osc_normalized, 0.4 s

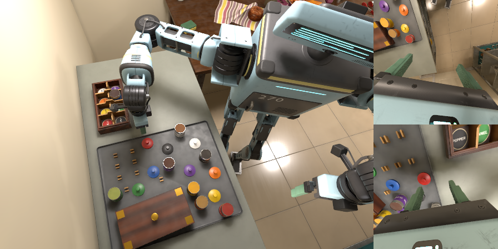R 242 -544 116, -1 0 -100, -91 -43 1, 64. L 480 20 356, 0 0 -100, 0 100 0, 110. Base. Camera 633 -360 946, -45 0 -89, -15 99 8

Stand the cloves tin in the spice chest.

[0.395, 0.434, -0.004, 0.000, 0.000, 0.000, -0.16, 0.000, 0.000, 0.000, 0.000, 0.000, 0.000, -1.00, 0.000, 0.000, 0.000]
